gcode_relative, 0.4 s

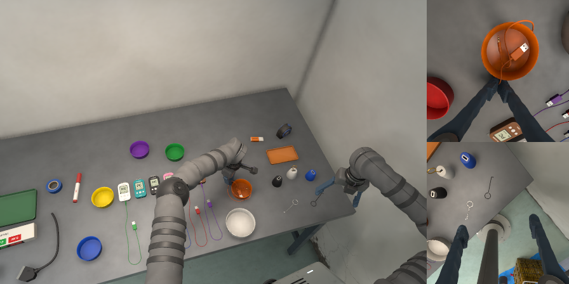R 435 -385 193, 0 0 -100, -42 -91 0, 124. L 620 -19 19, 0 0 -100, -80 59 0, 0. Camera 19 162 1227, 56 -9 -83, -10 -99 4

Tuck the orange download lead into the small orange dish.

T2 G91 G1 X-1.8 Y0.5 Z27.4
